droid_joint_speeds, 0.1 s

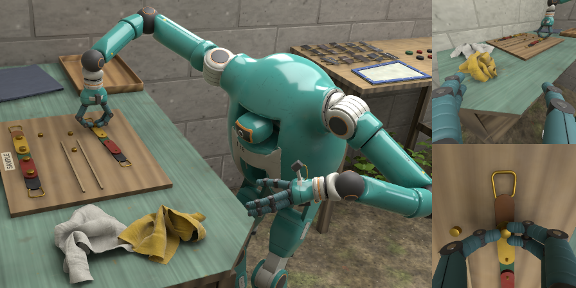R joints 88 110 -80 108 -76 74 33, 396 -484 28, 1 1 -100, -96 27 0, 8, tips 0 -13 129, 12 12 130, -12 11 130. L joints 5 62 18 134 -74 47 -130, 400 204 104, 47 -82 -33, -88 -47 -8, 126, tips 0 75 145, 12 -74 147, -12 -74 147. Torso joints 435. Base. Camera 1355 812 850, -69 -55 -48, -66 75 9

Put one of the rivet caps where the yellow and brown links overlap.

[0.00, 0.00, 0.00, 0.00, 0.00, 0.00, 0.00, 0.96, 0.000, -0.010, 0.008, 0.000, 0.000, 0.000, 0.000, 0.000, 0.000, 0.00, 0.00, 0.00, 0.00, 0.00, 0.00, 0.00, 0.00, 0.000, 0.000, 0.000, 0.000, 0.000, 0.000, 0.000, 0.000, 0.000, 0.000, 0.000, 0.000, 0.00]
